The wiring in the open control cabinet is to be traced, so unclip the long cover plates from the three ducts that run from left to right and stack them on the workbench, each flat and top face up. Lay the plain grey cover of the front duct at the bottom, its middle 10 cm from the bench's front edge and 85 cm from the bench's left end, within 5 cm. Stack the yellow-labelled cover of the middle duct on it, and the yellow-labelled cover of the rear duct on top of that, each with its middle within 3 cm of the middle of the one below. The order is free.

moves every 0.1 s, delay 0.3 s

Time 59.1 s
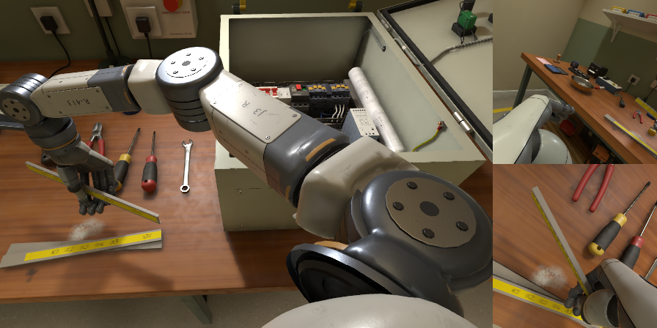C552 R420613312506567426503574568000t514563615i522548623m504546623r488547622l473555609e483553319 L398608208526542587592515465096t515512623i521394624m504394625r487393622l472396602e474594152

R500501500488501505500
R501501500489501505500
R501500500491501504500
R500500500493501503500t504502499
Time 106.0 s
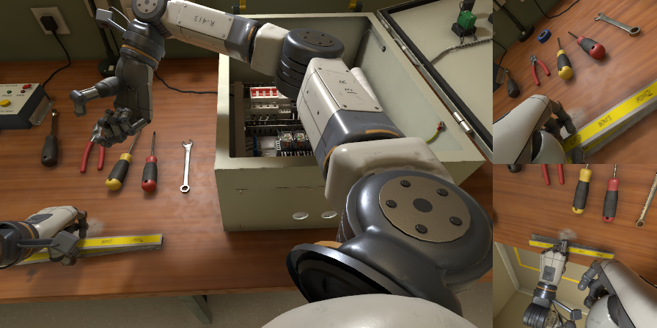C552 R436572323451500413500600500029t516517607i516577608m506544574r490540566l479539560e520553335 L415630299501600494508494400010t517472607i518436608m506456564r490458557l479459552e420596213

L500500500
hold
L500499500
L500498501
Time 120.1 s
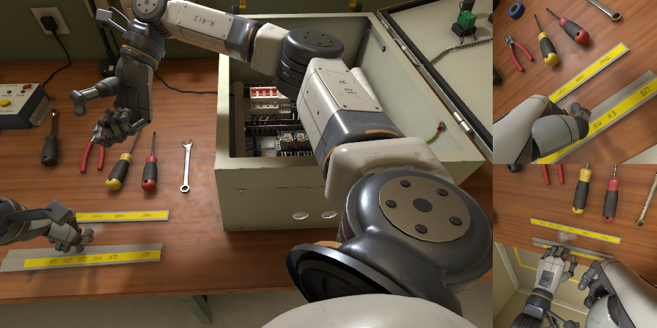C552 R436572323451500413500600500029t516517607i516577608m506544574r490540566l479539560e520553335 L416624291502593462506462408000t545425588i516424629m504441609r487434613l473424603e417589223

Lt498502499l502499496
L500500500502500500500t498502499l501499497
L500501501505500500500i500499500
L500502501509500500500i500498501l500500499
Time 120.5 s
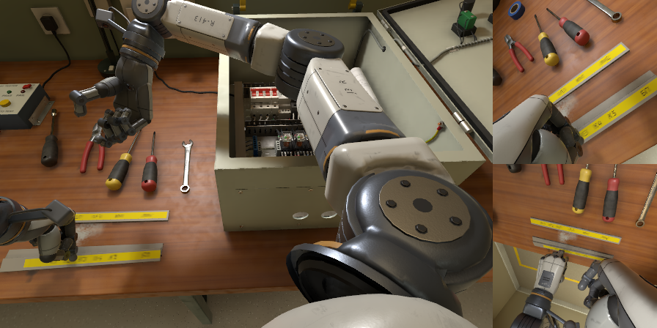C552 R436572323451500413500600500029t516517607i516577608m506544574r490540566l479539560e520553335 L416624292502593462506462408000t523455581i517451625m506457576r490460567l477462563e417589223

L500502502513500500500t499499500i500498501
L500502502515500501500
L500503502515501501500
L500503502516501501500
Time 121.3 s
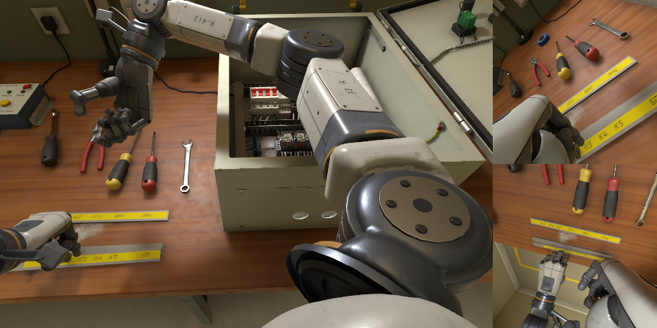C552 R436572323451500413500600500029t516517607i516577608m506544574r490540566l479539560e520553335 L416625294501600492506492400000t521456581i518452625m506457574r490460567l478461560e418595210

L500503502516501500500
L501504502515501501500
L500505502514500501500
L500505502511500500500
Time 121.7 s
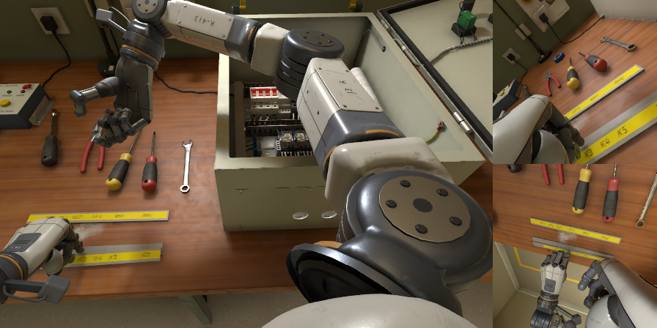C552 R436572323451500413500600500029t516517607i516577608m506544574r490540566l479539560e520553335 L416627296499598519505519402000t521456580i518452625m506457574r490460567l478461560e422600199

L500506500508500500500
L500506499505500501500
L500506499503500500500
L500505500502500500500
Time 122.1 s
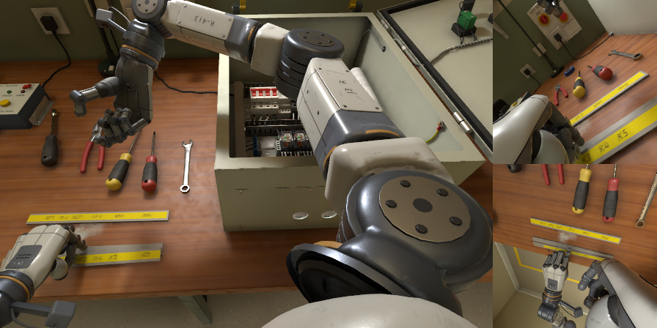C552 R436572323451500413500600500029t516517607i516577608m506544574r490540566l479539560e520553335 L416629298499593537505537407000t521456580i518452625m506457574r490460567l478461560e426602192

hold
L500502503501500500500
L500502506
L500502507i499499500
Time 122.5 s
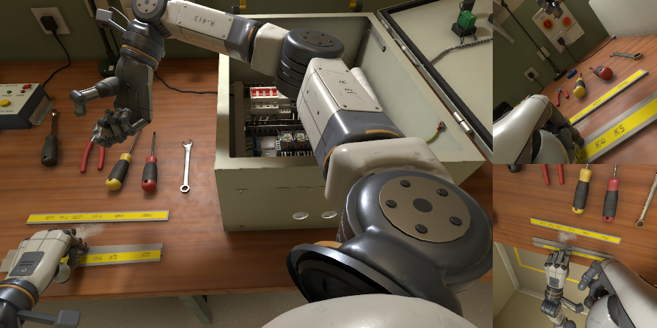C552 R436572323451500413500600500029t516517607i516577608m506544574r490540566l479539560e520553335 L416631298498591542504542409000t521456580i518452625m506457574r490460567l478461560e427603190

L500502507
L500502507
L500502507
Li499497501
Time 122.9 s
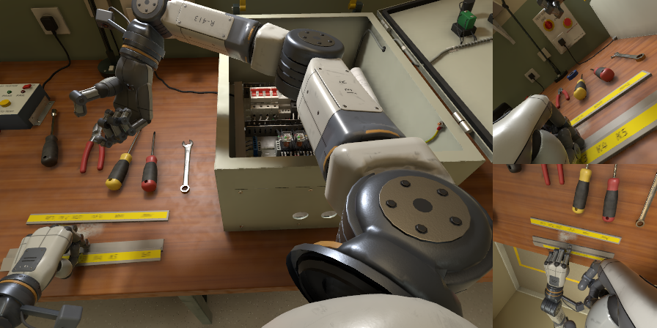C552 R439568326451500413500600500029t516517607i516577608m506544574r490540566l479539560e524550337 L420627303498590543504543410000t521456580i517454624m506457574r490460567l478461560e430599194

L500501502
L500498501i499497501
L500495500
L500492496i500501500
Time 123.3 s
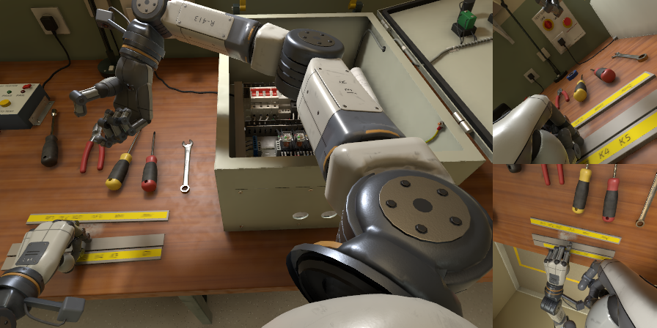C552 R436572323451500413500600500029t516517607i516577608m506544574r490540566l479539560e520553335 L416631302498590543504543410000t521456580i517452625m506457574r490460567l478461560e427603194

L500491493
L500495495
hold
Li500501500
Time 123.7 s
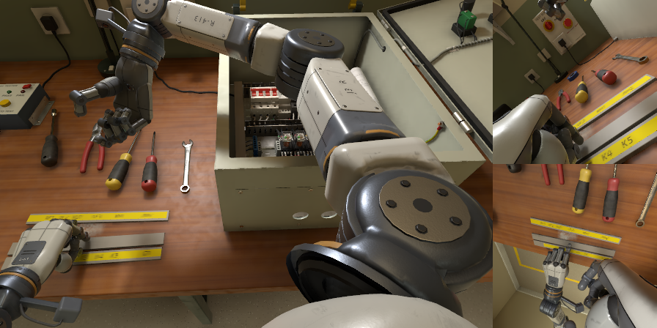C552 R436572323451500413500600500029t516517607i516577608m506544574r490540566l479539560e520553335 L416628301498591542504542410000t521456580i517450625m506457574r490460567l478461560e427603193

hold
L500500499
L500500497
L500501495
L500502491
L500503487
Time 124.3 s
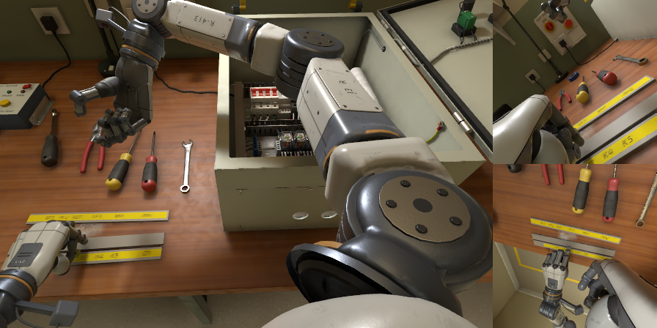C552 R436572323451500413500600500029t516517607i516577608m506544574r490540566l479539560e520553335 L416628300498591542504542410000t521456580i517452624m506457574r490460567l478461560e427603192

L500504487
L501504490
L501505494
L500505497
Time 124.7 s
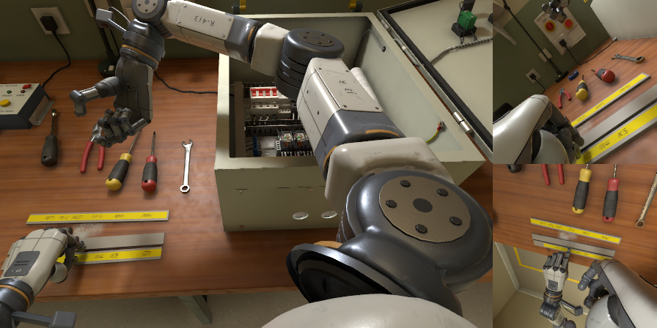C552 R436572323451500413500600500029t516517607i516577608m506544574r490540566l479539560e520553335 L416628296498591542504542410000t521456580i517452624m506457574r490460567l478461560e427602188

L500504499
L500503499
L500502497
L500501494
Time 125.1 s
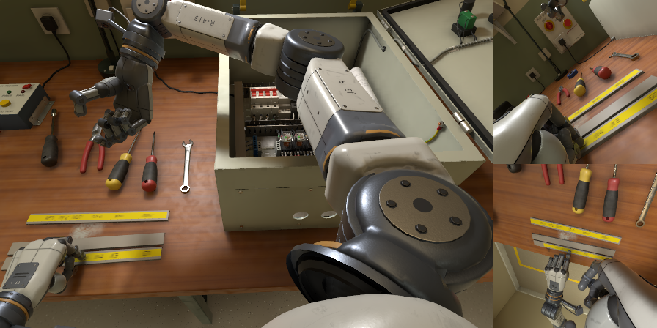C552 R436572323451500413500600500029t516517607i516577608m506544574r490540566l479539560e520553335 L416630293498591542504542410000t521456580i517452624m506457574r490460567l478461560e427602185

L500501492
L500501492
L500501493i500502499
L500501493
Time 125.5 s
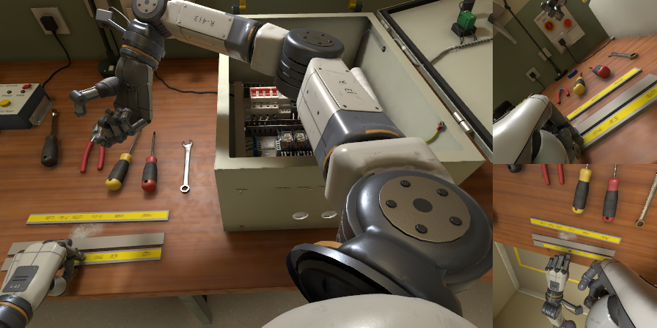C552 R436572323451500413500600500029t516517607i516577608m506544574r490540566l479539560e520553335 L416631292498590543504543410000t521456580i517451625m506457574r490460567l478461560e427601183

L500501493i501503499
L501501493
Li501504499
L500501498i500502500
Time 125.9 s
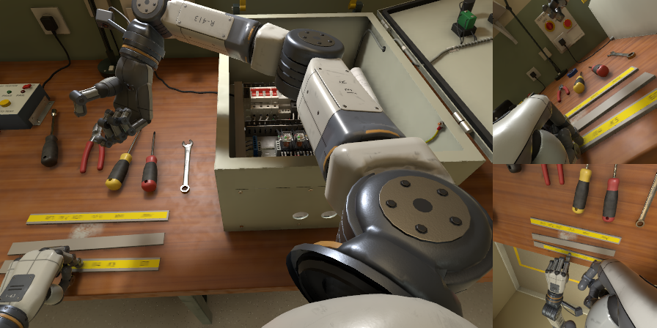C552 R436572323451500413500600500029t516517607i516577608m506544574r490540566l479539560e520553335 L416631289498590543504543410000t521456580i517450625m506457574r490460567l478461560e427600180

L500498499i500504499
L500494500499500500500i500503499
L499492502494499500500
L499492504490499500500i500498501
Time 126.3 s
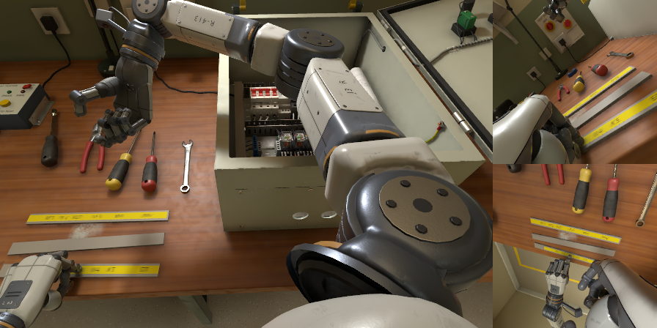C552 R436572323451500413500600500029t516517607i516577608m506544574r490540566l479539560e520553335 L417631287498590543504543410000t521456580i518452625m506457574r490460567l478461560e427600178

L499492505488499499500
L499492505487500499500
L500492504487500499500
L500493503487499499500
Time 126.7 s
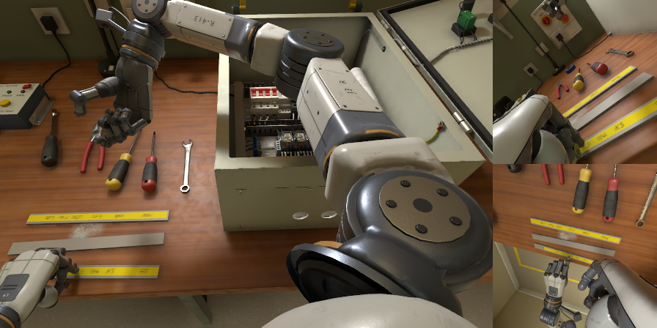C552 R436572323451500413500600500029t516517607i516577608m506544574r490540566l479539560e520553335 L417628287498594535505535406000t521456580i517454624m506457574r490460567l478461560e426600182

L500496502492499500500
hold
L500500500
hold
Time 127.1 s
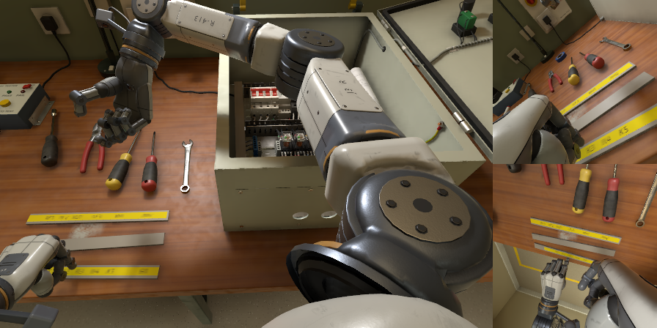C552 R436572323451500413500600500029t516517607i516577608m506544574r490540566l479539560e520553335 L416625288499599516507516402000t521456580i518453624m506457574r490460567l478461560e421599192

hold
Lt500499505i498490503
Lt498509529i497473505
Lt494533543i497454502
Lt495551534i499456498l501500500
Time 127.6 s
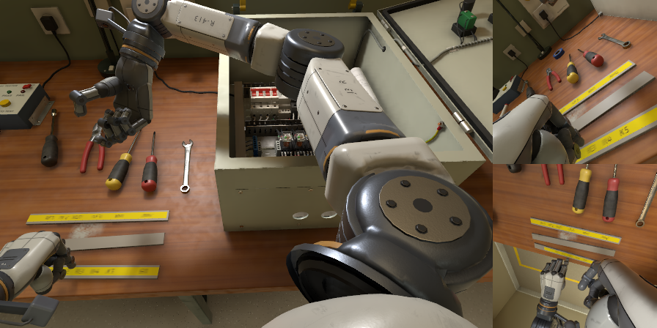C552 R436572323451500413500600500029t516517607i516577608m506544574r490540566l479539560e520553335 L416625288499599514507514401000t521456581i518453624m506457574r490460567l478461560e421598193

Lt497546513
Lt500524500i501485496
Lt500510499
hold
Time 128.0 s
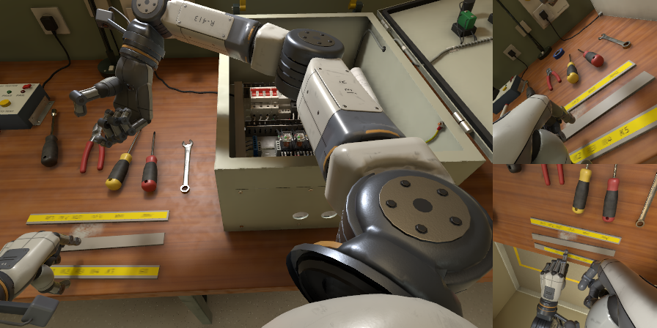C552 R436572323451500413500600500029t516517607i516577608m506544574r490540566l479539560e520553335 L416625288499599514507514401049t515494625i515405627m506457574r490460567l478461560e421598193

Lt500503499
hold
hold
hold
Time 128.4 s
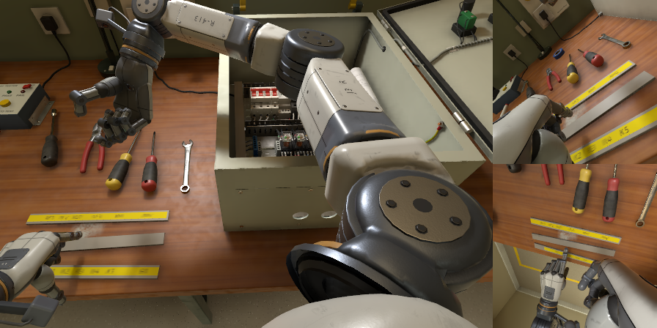C552 R436572323451500413500600500029t516517607i516577608m506544574r490540566l479539560e520553335 L416625288499599514507514401069t515511623i515397625m506457574r490460567l479461560e421598193

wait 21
L500501500499501500500t500489502i500505501
L500503500t500483500i500512501
L500503500498501500500t500484496i500512500
L500503500t500488490
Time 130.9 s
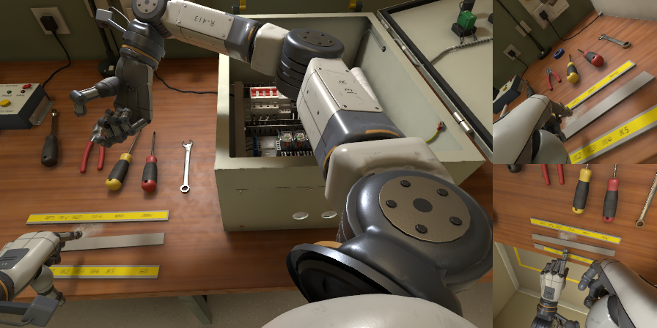C552 R436572323451500413500600500029t516517607i516577608m506544574r490540566l479539560e520553335 L416625288499599514507514401071t515512623i515396624m506457574r490460567l479461560e421598193

L500503501498501499500t500488484i499509488
L500504501t501488487i501512482
L500504500498501500500t501490492i501510484
L501504499t500497498i501509493
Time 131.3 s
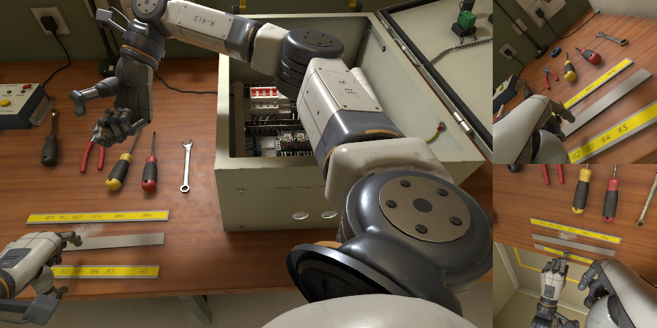C552 R436572323451500413500600500029t516517607i516577608m506544574r490540566l479539560e520553335 L416626288499599511505512401044t516493619i516410625m506457574r490460567l479461560e420598194

L500503500498501500500t500496500i500503499
L500503500498501500500t500499500i500501500
L500503500498501500500t500496499i500502499m500500498r500500498l500499499
L500503500t500502499i500502499m500499500r500500499
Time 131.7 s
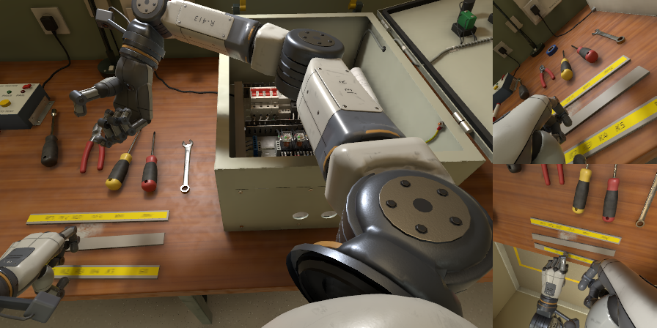C552 R436572323451500413500600500029t516517607i516577608m506544574r490540566l479539560e520553335 L417628288500600509504509400025t517481607i516424608m506457574r490460567l479461560e420598195

L500503501499501500500t500499499i501505499m500500499r500500499
L500503501498501500500t500496499i501506498m500500497r500500497l501500497
L500503500498501500500t500499501i500500501m500500501r500500501l501500501
L501503500498501500500t500500501m500500502
